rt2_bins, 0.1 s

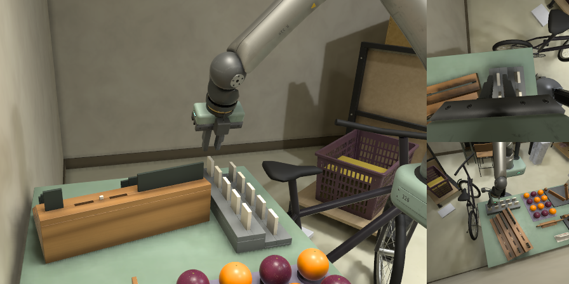R 514 -283 120, 0 -41 -91, -100 1 0, 20. Camera 811 606 501, -30 -88 -37, -95 30 4

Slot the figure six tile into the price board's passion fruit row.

0 128 128 128 128 128 128 208
